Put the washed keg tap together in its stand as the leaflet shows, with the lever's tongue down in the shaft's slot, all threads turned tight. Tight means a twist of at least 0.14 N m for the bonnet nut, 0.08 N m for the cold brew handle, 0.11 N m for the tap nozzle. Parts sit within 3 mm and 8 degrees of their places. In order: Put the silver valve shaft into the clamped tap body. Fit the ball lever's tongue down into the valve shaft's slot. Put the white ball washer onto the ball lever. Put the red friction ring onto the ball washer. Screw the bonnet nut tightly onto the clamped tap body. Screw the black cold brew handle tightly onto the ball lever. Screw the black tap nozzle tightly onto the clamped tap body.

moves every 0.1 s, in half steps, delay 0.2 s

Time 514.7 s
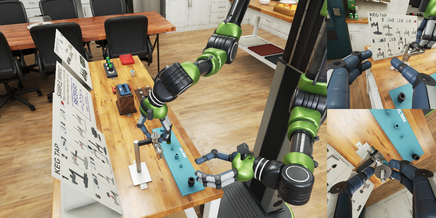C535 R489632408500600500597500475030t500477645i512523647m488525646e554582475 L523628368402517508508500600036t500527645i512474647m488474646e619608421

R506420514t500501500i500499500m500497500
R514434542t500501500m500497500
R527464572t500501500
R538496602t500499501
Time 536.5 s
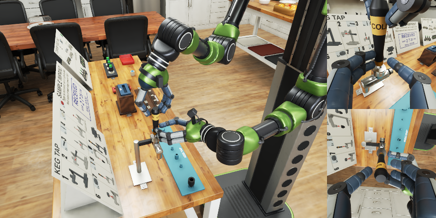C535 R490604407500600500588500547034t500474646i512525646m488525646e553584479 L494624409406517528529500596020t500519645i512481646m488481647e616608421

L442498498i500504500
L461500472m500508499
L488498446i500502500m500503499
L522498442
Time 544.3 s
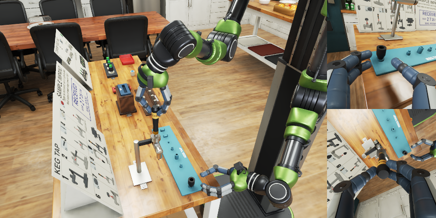C535 R490604408500600500599500485015t500484644i512517646m488516646e552578472 L532669389402517507507500600036t500527646i512474646m488474647e623608427

hold
hold
hold
hold
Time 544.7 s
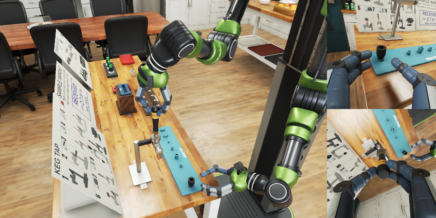C535 R490604408500600500599500485015t500484644i512517646m488516646e552578472 L532669389402517507507500600036t500527646i512474646m488474647e623608427

hold
hold
hold
hold
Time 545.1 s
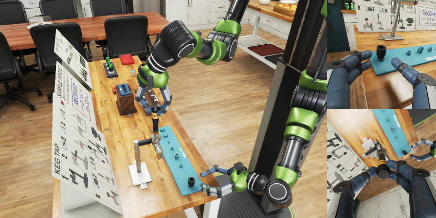C535 R490604408500600500599500485015t500484644i512517646m488516646e552578472 L532669389402517507507500600036t500527646i512474646m488474647e623608427

hold
hold
hold
hold
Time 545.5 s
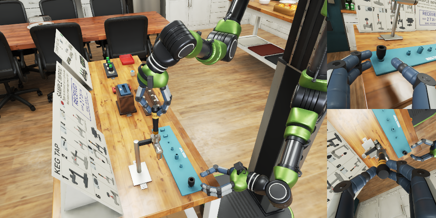C535 R490604408500600500599500485015t500484644i512517646m488516646e552578472 L532669389402517507507500600036t500527646i512474646m488474647e623608427

hold
hold
hold
Rm500488495
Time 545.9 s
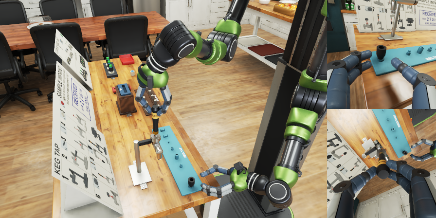C535 R490604408500600500599500485015t500484644i512517646m488516646e552578472 L532669389402517507507500600036t500527646i512474646m488474647e623608427

hold
hold
hold
hold
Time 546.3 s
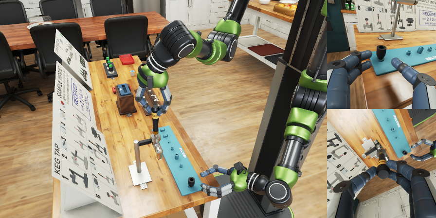C535 R490604408500600500599500485015t500484644i512517646m488516646e552578472 L532669389402517507507500600036t500527646i512474646m488474647e623608427

hold
hold
hold
hold
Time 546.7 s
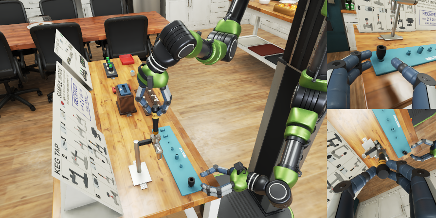C535 R490604408500600500599500485015t500484644i512517646m488516646e552578472 L532669389402517507507500600036t500527646i512474646m488474647e623608427

hold
hold
R503498504500488500500 L478504504
R503498504500474500500t500511496i500490496m500490496 L457508504
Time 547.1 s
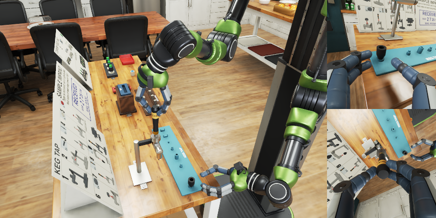C535 R490604408500600500599500485015t500484644i512517646m488516646e552578472 L532669389402517507507500600036t500527646i512474646m488474647e623608427

R503498504500462500500i500491497 L444510504
R500498504500458500500t500509497m500491497 L445510505t500496500i500504500m500505500
R500498504499456502500 L460508506t500488500i500512500m500512500
R500498504499456502500i500492497m500492497 L475502505
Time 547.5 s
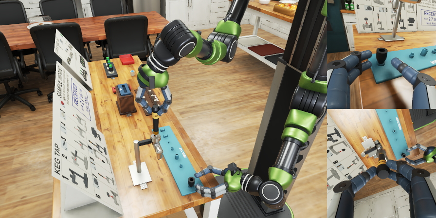C535 R490604408500600500600499501015t500484645i512517646m488516646e553580474 L525671390402517507507500600035t500527646i512474646m488475647e620608423

R502498505500456500500t500509497 L489500503t500496499i500503499m500503499
R503498504500456500500 Lt500494497i500504498m500505498
R503498504498454499500t500508497 Lt500490495i500507497m500506497
R503498504498454499500 L499498502m500507498
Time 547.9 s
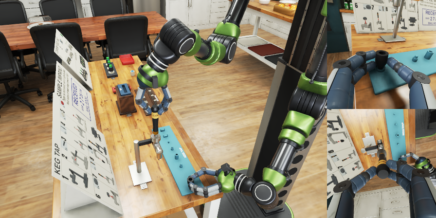C535 R489604408500600501597500524016t500484645i512517646m488516646e553582477 L522671390402517507507500600019t500519645i512482646m488483646e619608421

R500498504498454499500 Lt500491497i500508498
R500498504500458500500t500506498i500494498m500494498 Lt500492498
R500496504499468502500t500502499i500498499m500498499 L502488501502498501500
R503494504t500499500i500501500m500501500 L501476503505500503500
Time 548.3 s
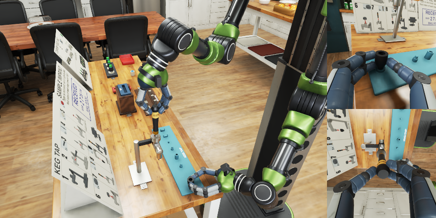C535 R489604408500600500588500547016t500484645i512517646m488516646e553584479 L522671390402517507507500600017t500517644i512482646m488484646e619608421

Rt500498500i500502500m500502500 L495458504509502505500
R503492504t500497500i500503500m500503500 L485446508511506506500
R503482504t500496500i500504500m500504500 L455446517510516503500
R503466504t500492500i500507500m500508500 L421452524505526503500
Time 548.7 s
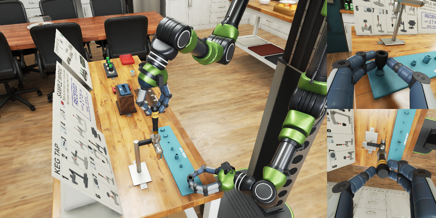C535 R489604408500600500584500554021t500481645i512519646m488518646e553584480 L521667390402516508508496600017t500517645i512482646m488484646e620608423

R505450512499504502500i500505500m500506500 L395458530504536502500
R509442525496508503500 L383462532502540501500
R522452560493516510500 L391468530500538500500
R535470596489526517500i500501500 L409472526500534500500
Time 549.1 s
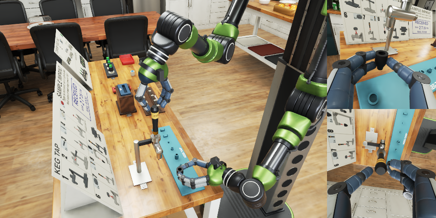C535 R490598409499600500585501553034t500474645i512525646m488525646e552583479 L508660394404514524523494597017t500517645i512482646m488484646e611607414

R548488626486534522500 L435478520500526500500
R554498640485538524500 L460482515500520500500
R558502645485540524500 L479488509
R556506646484540525500
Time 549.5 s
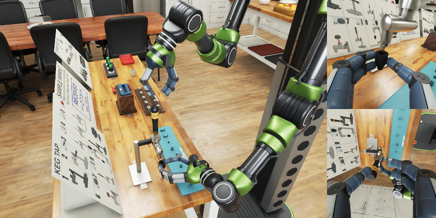C535 R495594424488599494591513539036t500473645i512526646m488525646e560594490 L495657398409514538538493592017t500517645i512482646m488484646e598604405

R557506644484542525500
R554506640484540525500
R547504623486536522500
R537504600491528518500
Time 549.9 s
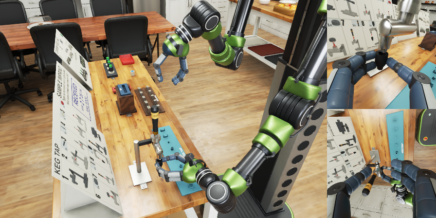C535 R503595446473596489594528517036t500473645i512526646m488525646e574604507 L494656398410514541540493591017t500517645i512482646m488484646e595603404

R524502565494518511500
R514502537
hold
hold
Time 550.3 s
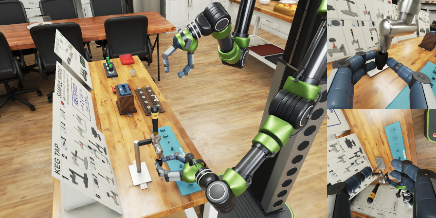C535 R508596458465593488593536504036t500473645i512526646m488525646e582607518 L494656398410514541540493591017t500517645i512482646m488484646e595603404

hold
hold
hold
hold
hold
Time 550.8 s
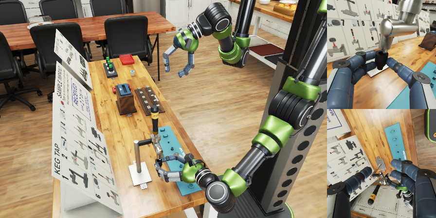C535 R508596459465593488593536504036t500473645i512526646m488525646e583607518 L494656398410514541540493591017t500517645i512482646m488484646e595603404

L502498501
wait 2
L504498502498502504500
L505498503496504512500
L507496504495504513500
L505494503496502512500
